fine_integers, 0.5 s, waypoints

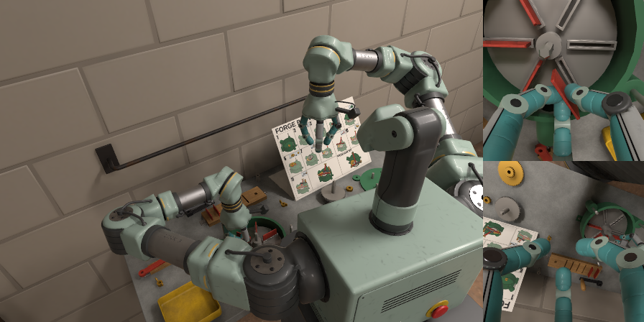R 376 -66 390, 0 0 -100, 0 100 0, 31, tips 0 -24 147, 20 12 147, -20 12 147. L 388 186 90, -3 -7 -100, -97 -24 4, 0, tips 0 9 147, 5 -5 146, -6 -5 145. Base. Camera -255 320 876, 78 -20 -59, -32 -94 -10
37573,-6589,38983,3,-31390,22,3136,0,-2414,14660,2034,1167,14666,-2034,1166,14666,38779,18551,8989,24149,-18938,325,48,0,944,14670,510,-501,14582,-622,-523,14494,0,0,0

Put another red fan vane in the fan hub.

37574,-6610,38985,8,-31394,27,3213,0,-2399,14627,2091,1203,14681,-2092,1203,14681,38236,18510,7632,23866,-19223,310,151,0,-609,13817,-980,606,13451,771,401,13534,-6,6,-1
